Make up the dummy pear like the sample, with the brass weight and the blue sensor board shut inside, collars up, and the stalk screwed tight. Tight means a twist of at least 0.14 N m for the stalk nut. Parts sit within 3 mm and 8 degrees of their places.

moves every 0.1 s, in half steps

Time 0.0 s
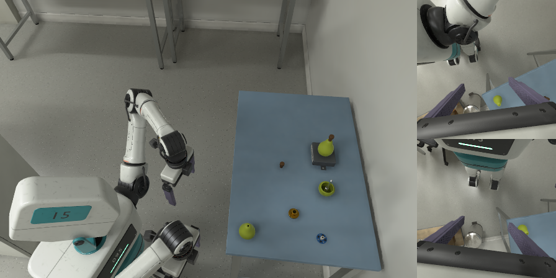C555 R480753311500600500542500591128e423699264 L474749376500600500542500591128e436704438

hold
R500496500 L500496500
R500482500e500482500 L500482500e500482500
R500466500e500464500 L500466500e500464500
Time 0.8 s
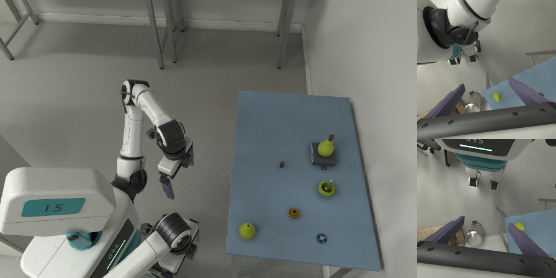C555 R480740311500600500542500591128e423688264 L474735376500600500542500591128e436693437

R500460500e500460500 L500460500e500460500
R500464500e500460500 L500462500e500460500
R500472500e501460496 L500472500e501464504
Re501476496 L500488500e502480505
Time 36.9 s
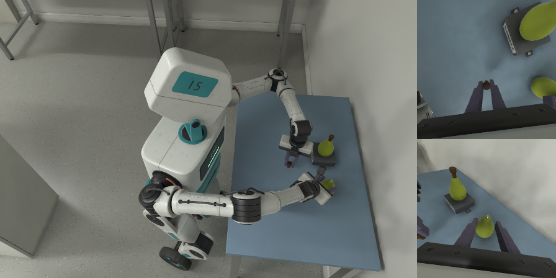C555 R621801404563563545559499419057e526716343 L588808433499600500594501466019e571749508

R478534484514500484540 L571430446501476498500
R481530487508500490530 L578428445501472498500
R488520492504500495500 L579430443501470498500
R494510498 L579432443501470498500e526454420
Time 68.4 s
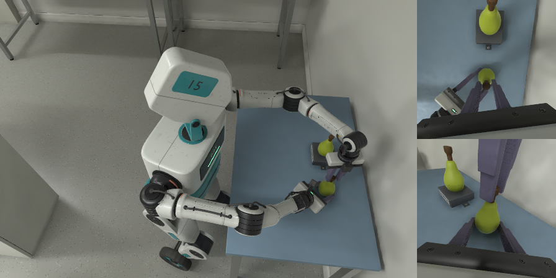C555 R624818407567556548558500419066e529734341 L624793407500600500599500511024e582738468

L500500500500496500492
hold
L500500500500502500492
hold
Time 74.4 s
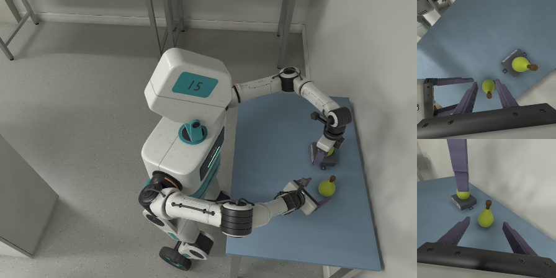C555 R608793395568556548558499418096e518707330 L608774420501600499563500577051e579727486

R481458487 L467482527
R491482495 L483494513
hold
hold
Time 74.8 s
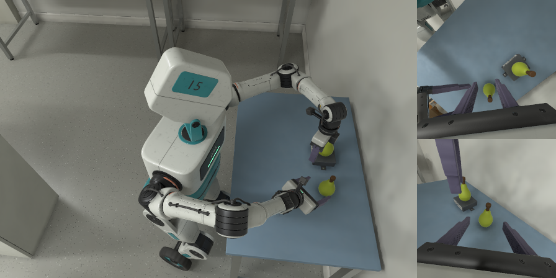C555 R606789394567556548558500419096e514702328 L604772423500600500563500577051e578726490

hold
hold
hold
hold
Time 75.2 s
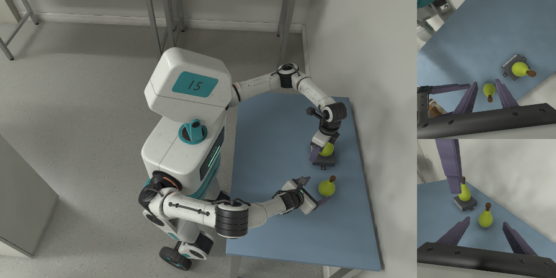C555 R606789394567556548558500419096e514702328 L604772423500600500563500577051e578726490

hold
hold
hold
hold
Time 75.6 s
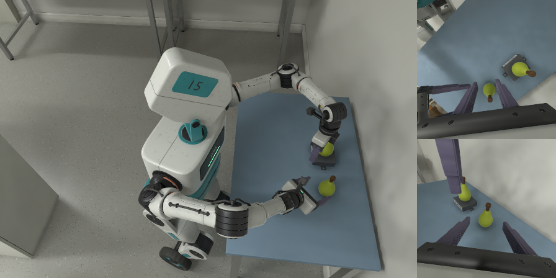C555 R606789394567556548558500419096e514702328 L604772423500600500563500577051e578726490

done
